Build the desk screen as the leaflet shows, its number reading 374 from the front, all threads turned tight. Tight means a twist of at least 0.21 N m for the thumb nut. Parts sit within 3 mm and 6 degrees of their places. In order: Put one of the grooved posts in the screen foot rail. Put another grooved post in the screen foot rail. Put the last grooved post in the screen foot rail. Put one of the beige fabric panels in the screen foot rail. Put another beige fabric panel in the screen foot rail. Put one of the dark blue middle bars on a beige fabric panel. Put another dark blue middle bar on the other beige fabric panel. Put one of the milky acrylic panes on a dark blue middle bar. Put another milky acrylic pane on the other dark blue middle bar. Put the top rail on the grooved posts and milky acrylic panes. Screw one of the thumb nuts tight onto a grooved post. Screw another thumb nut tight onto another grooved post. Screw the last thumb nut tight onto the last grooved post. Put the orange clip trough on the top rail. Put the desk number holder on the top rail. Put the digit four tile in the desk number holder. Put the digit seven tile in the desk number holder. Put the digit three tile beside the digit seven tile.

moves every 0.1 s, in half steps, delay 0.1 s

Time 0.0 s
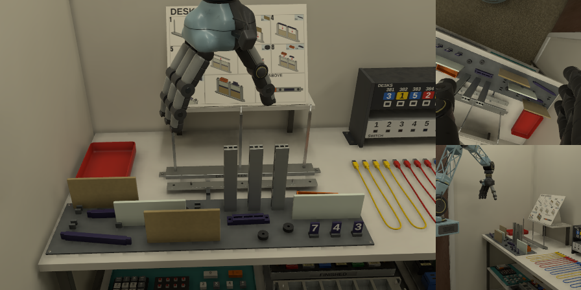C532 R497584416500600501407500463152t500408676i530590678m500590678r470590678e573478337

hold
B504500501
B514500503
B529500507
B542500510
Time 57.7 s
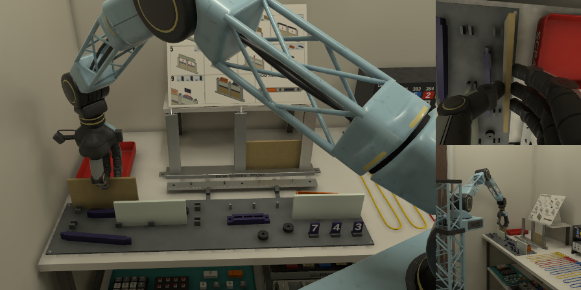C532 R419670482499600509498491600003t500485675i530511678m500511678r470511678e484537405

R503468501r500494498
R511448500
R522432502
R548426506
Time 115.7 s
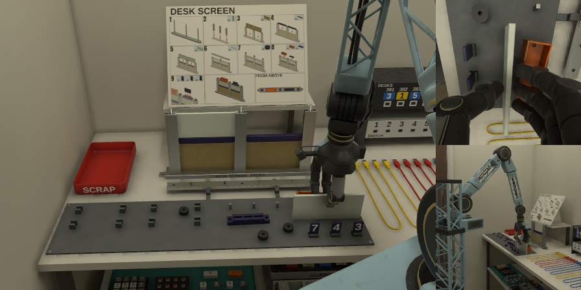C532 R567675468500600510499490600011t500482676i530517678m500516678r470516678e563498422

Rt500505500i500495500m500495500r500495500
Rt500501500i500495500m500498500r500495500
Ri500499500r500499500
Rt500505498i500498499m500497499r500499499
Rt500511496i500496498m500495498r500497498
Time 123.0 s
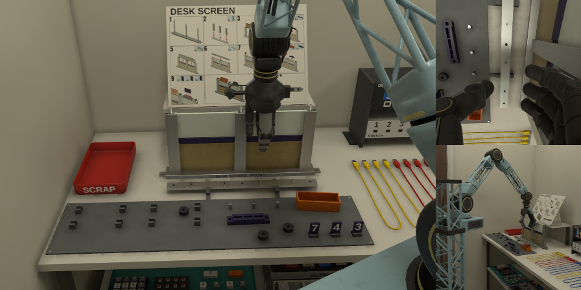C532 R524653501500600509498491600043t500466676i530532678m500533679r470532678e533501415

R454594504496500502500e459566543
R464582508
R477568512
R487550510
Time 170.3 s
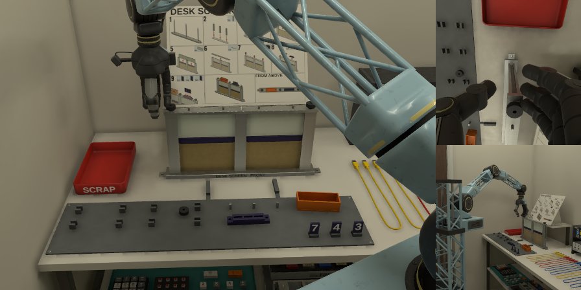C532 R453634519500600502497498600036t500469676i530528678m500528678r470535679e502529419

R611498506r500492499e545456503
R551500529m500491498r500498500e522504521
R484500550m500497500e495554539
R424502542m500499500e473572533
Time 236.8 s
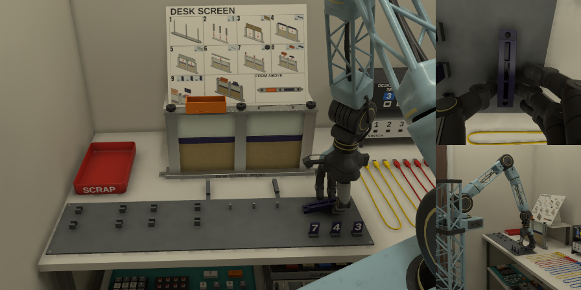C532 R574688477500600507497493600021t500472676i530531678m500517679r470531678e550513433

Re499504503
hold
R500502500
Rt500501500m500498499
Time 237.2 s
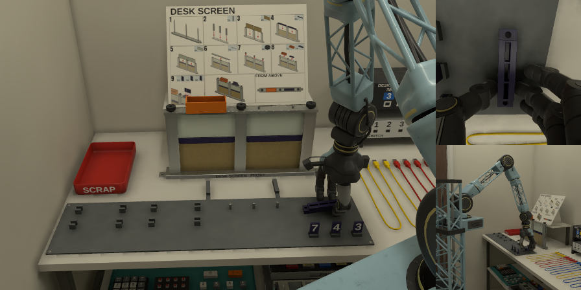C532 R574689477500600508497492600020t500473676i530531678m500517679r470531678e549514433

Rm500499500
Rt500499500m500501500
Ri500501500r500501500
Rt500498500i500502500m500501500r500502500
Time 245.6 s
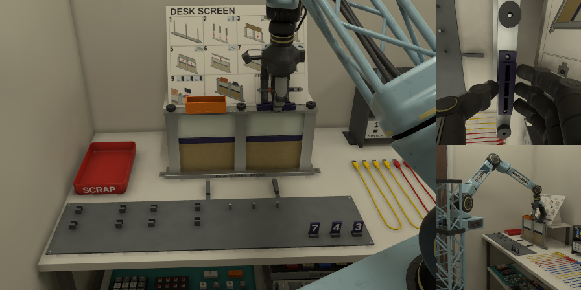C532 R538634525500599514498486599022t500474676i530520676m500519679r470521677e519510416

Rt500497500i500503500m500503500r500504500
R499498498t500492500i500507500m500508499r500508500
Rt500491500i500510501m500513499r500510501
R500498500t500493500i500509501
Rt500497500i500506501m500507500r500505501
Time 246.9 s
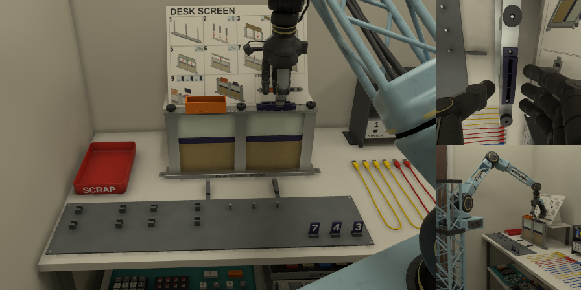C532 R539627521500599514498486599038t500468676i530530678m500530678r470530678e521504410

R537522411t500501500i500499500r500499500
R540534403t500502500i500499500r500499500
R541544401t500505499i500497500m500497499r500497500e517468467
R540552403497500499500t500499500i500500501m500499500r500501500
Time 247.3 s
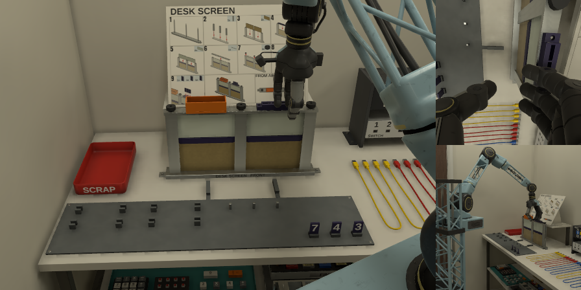C532 R546631505499599513499487599035t500470675i530528678m500528678r470529678e524497403

R538558408t500499500i500501500m500501500r500500501
R538562410t500498501i500501500
R539564412
R536568414r500499500e527496513
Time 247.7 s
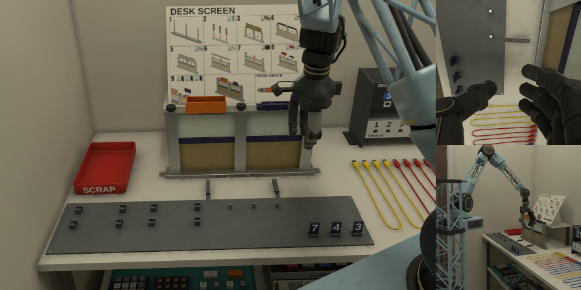C532 R554643485500599513499487599034t500470675i530528678m500528678r470529678e528492400

R535572418497500499500
R533576419
R531574424498500501500e547510541
R532570430e540518544
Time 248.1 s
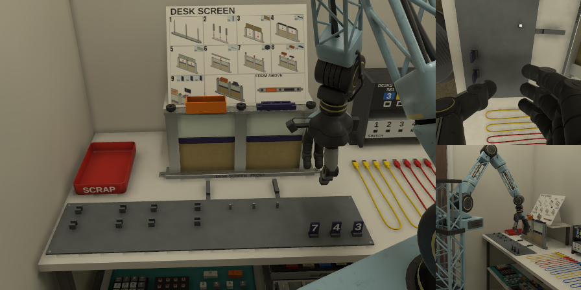C532 R561658468500599512498488599035t500470676i530528678m500528678r470528678e536492404

R527562439498500501500e540520544
R522554450e541518541
R519538462498500501500e529516533
R514526472e521512524
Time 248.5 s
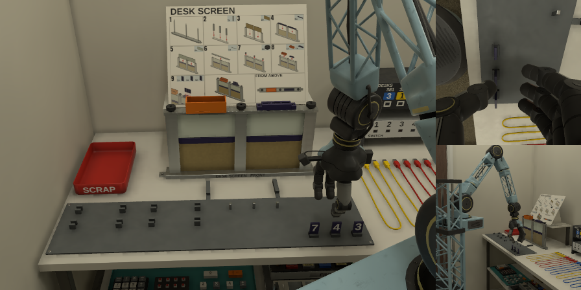C532 R567672455500599511499489599035t500470676i530528678m500528678r470528678e545495413

R506514484e514508514
hold
hold
hold
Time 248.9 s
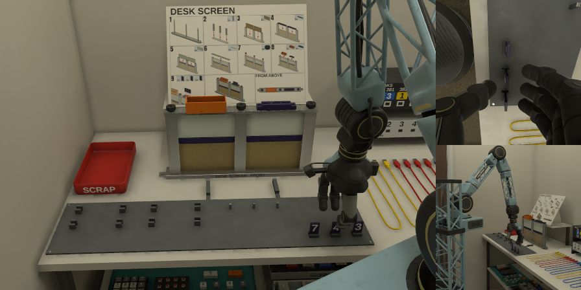C532 R569676451500599511499489599035t500470676i530528678m500528678r470528678e548497417

R501518502t500503500i500497500m500498500r500496500
R501534502500498500500t500505500i500495500m500495500r500494500
R501540502500496500500t500505500i500495500
R501534502t500505500i500495500m500495500r500494500
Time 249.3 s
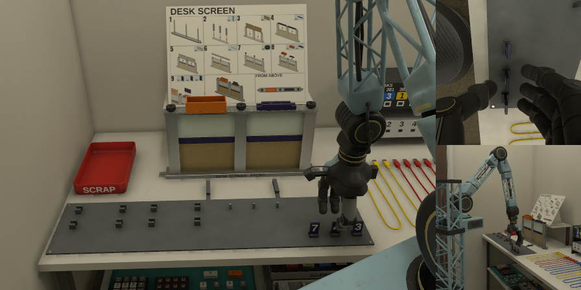C532 R569679451500599511498489599031t500472676i530526678m500527678r470525678e549499420

R500520500t500505500i500495500m500495500
Rt500504500m500495500
Rt500505499m500498500r500497499
Rt500501500r500499500
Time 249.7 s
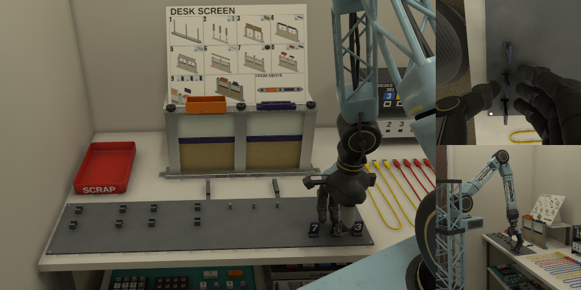C532 R569684452500599511497489599020t500477676i530520678m500521678r470520678e546504424

Rm500499500
hold
Rt500508500m500495501
Rm500495501
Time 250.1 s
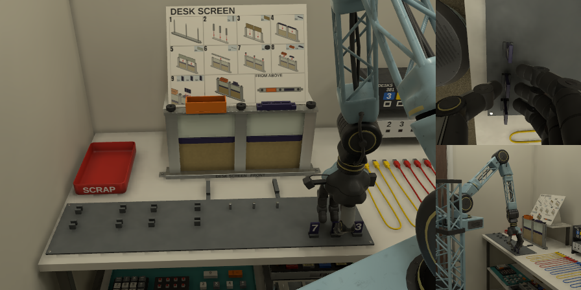C532 R569684452500599511497489599017t500479676i530519678m500519678r470519678e546504424

Rm500495501
Rt500504500m500494499
hold
hold
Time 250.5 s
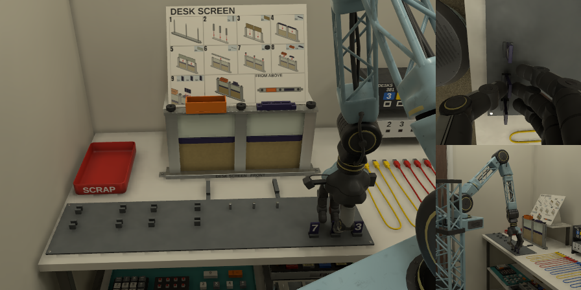C532 R569684452500599511497489599003t500486676i530519678m500513679r470519678e546504424

Rt500502500m500496499
Rm500494499
Rt500503500m500493498
Rt500504500m500492498
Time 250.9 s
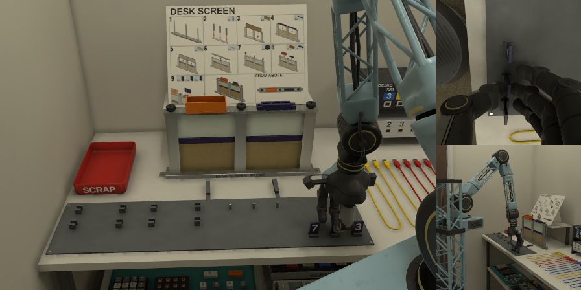C532 R569684452500599511497489599001t500487676i530519678m500511679r470519678e546504424

Rt500504499m500492497
Rt500505498m500492496
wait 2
R500486500
R500472500
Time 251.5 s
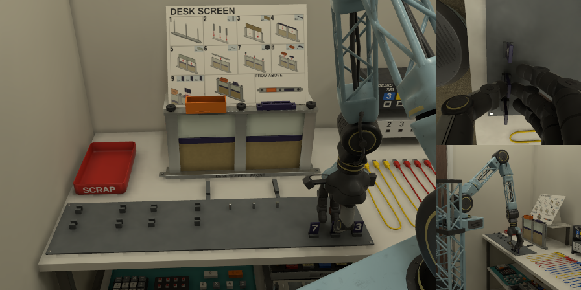C532 R569684452500599511497489599001t500487676i530519678m500511678r470519678e547503423

R499460503e523464467
R500458504e492468460
R494456507499500498500e464474456
R492454516500500496500e451478455
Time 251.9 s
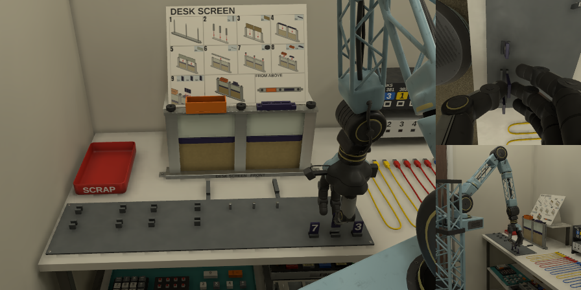C532 R569675452500599511497489599001t500487676i530519678m500511678r470519678e547496415

R487452531e446482458
R485450541500500496500e447486457
R480444552e450488458
R474438567500502494500e455490460
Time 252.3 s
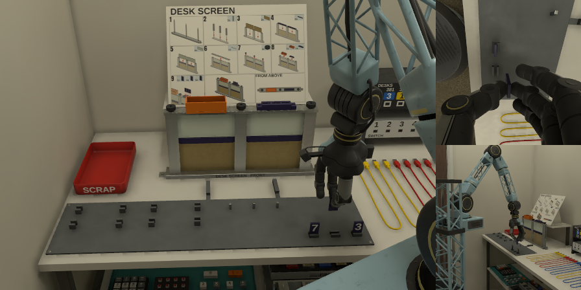C532 R567666458502599511496489599001t500487676i530519678m500511678r470519678e539493408

R469432582500502494500e455496465
R467432587500502494500e447506472
R466432586500500494500
R466432586501500493500
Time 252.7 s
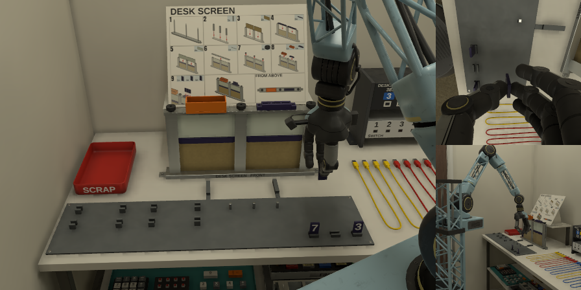C532 R561652473505599511497489599000t500487676i530519678m500511678r470519678e530492401

R469432587501500493500
R469432587500502496500
R467432587500502496500
R468434589500500494500e466528512
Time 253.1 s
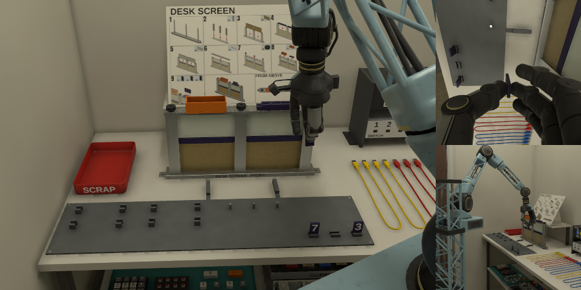C532 R554637491510599511497489599000t500487676i530519678m500511678r470519678e521495399

R469438591501500493500e469534519
R467448592502500495500e476536530
R471460586500500496500e482538536
R474476578501500497500e486540538
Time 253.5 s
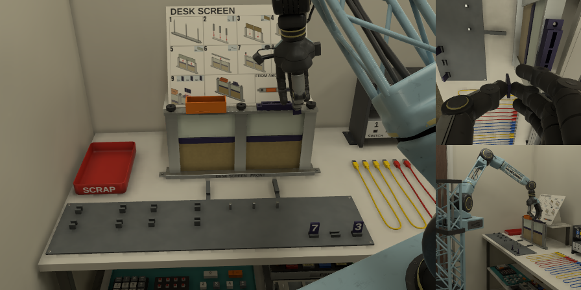C532 R547624509514598511497490599000t500487676i530519678m500511678r470519678e515502403

R480494560501500497500
R487502542
R493506525502500499500
R496506510
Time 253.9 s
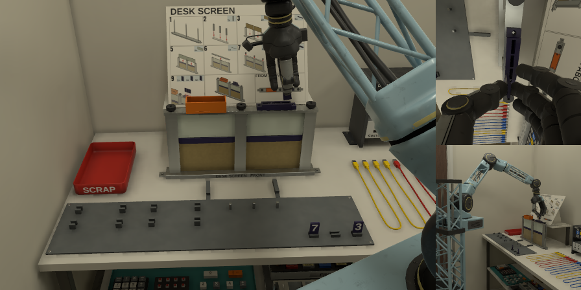C532 R543621523516598510497490599000t500487676i530519678m500511678r470519678e513509410

R499506503
hold
hold
hold
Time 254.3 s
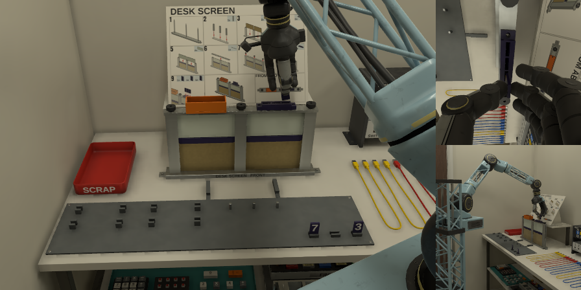C532 R542622524516598511497489599000t500487676i530519678m500511678r470519678e513511411

hold
R502502499
R504506500
R503510501
R500512500
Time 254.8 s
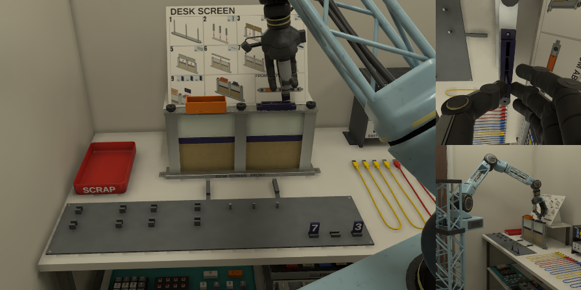C532 R543623524516598511497489599000t500487676i530519678m500511678r470519678e513511412

R496508500
R496504500
R496502502
R500504500
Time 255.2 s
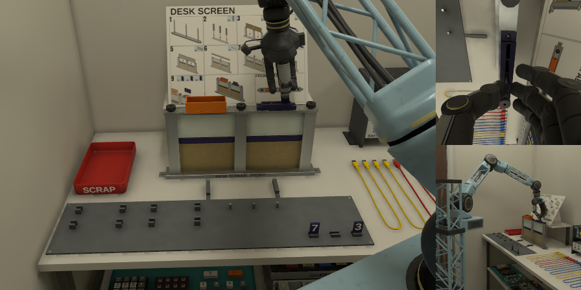C532 R542625524516598511497489599000t500487676i530519678m500511678r470519678e512511412

R504506500499500509500
R508506499498498516500
R513506501499498518500
R511506500499498518500
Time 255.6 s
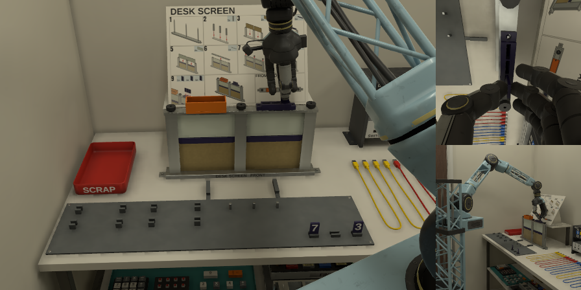C532 R543626524511599510497490599000t500487676i530519678m500511678r470519678e516510413

R506506498500500515500
R506504500500500511500
R502502499500500506500
hold
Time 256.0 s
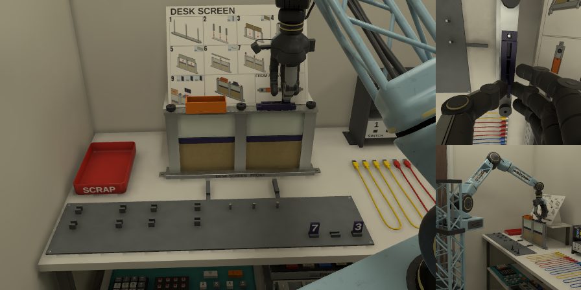C532 R544627524501599510498490599000t500487676i530519678m500511678r470519678e523507416

hold
hold
Rt500493500m500504500
Rt500491499m500506500
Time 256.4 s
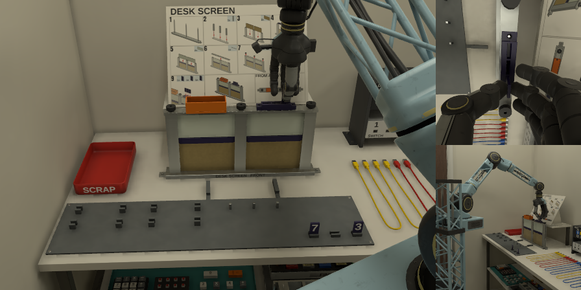C532 R544627524500599510498490599001t500487676i530519678m500511678r470519678e523507416

hold
Rt500496500m500503500
Rt500501500m500499500
Rt500503500
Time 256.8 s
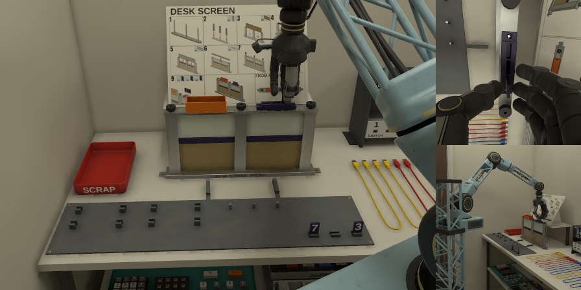C532 R544627524500599510498490599013t500480676i530519678m500516678r470519678e524507416

hold
Rt500502500
hold
hold
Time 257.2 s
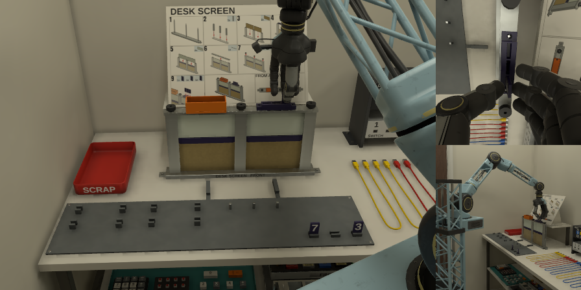C532 R544627524500599510498490599009t500482676i530519678m500515678r470519678e524507416

Rt500501500
Rt500496500m500504500
hold
R500492500
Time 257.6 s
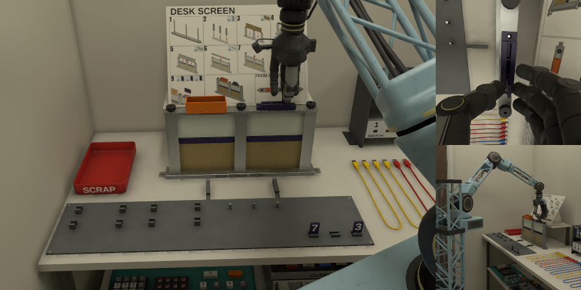C532 R544627524500599510498490599013t500481676i530519678m500517678r470519678e523507416

R500476500
R501462497
R502462490
R504472479
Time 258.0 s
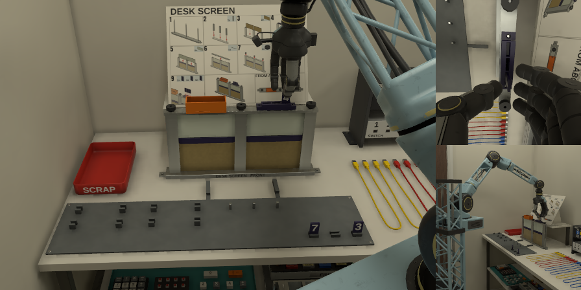C532 R544622524500599510498490599016t500479676i530519678m500519678r470519678e524505414

R506488458
R509504438e499470461
R512520419e499466455
R514532410e502466454
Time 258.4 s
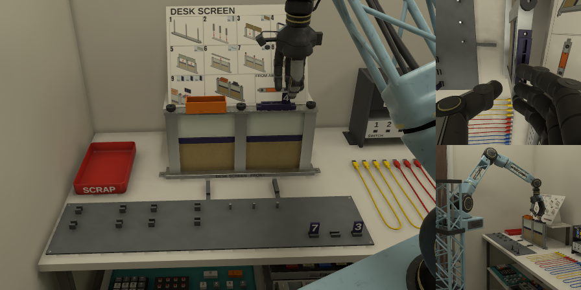C532 R546622511500599511498489599016t500479676i530519678m500519678r470519678e525497405

R516542404e506466456
R515548405e508472462
R514554408e507478471
R512560410e508484477
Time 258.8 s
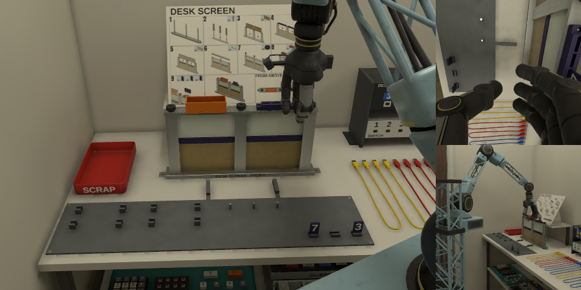C532 R549632492500599511498489599016t500479676i530519678m500519678r470519678e527491397

R513564412e509488485
R512568415e509492496
R512570419500502500500e511496506
R509574423e513502516
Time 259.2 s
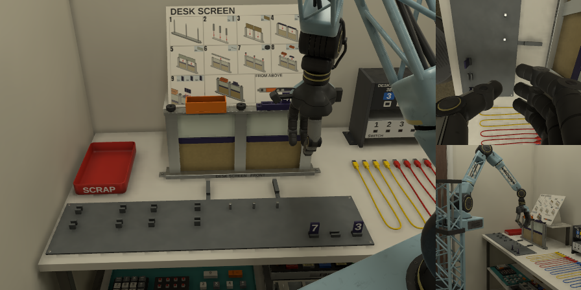C532 R551644476500599511498489599016t500479676i530519678m500519678r470519678e528489395

R509580427e518508527
R508582432
R509582438
R507576445e542520554
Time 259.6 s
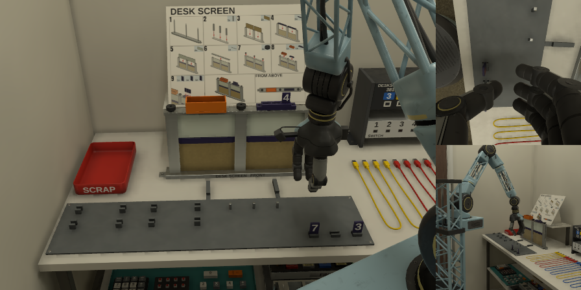C532 R553661462500599511499489599016t500479676i530519678m500519678r470519678e532491401

R507564454e548520554
R506550463e554516547
R506534472
R506522482
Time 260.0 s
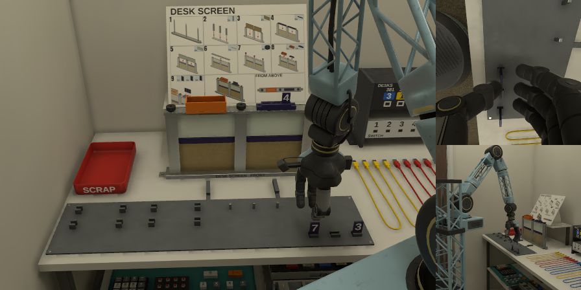C532 R555674452501599511499489599016t500479676i530519678m500519678r470519678e542494411

R501508493
hold
hold
hold
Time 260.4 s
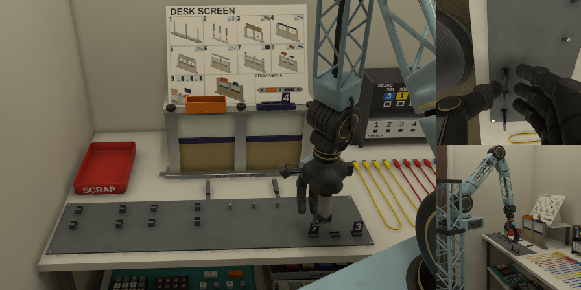C532 R555676451500599511499489599016t500479676i530519678m500519678r470519678e548495415

hold
hold
hold
hold
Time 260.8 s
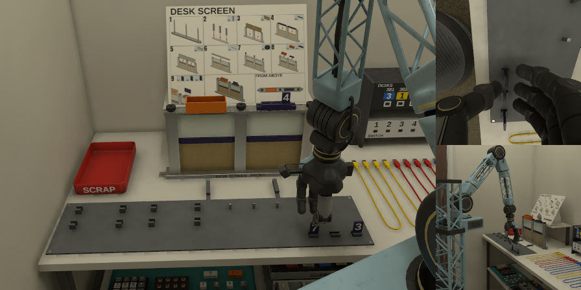C532 R555676451500599511499489599016t500479676i530519678m500519678r470519678e548495415

hold
hold
hold
R502514499
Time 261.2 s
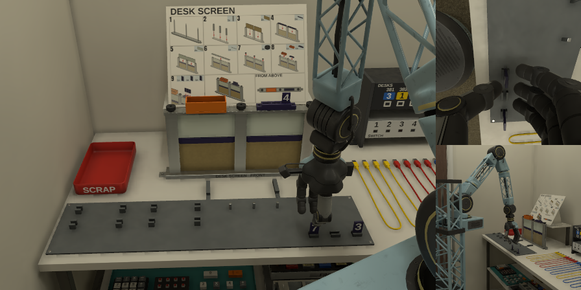C532 R555676451500599511499489599016t500479676i530519678m500519678r470519678e548495415

R502526499
R503532501
R501532502
R500528500
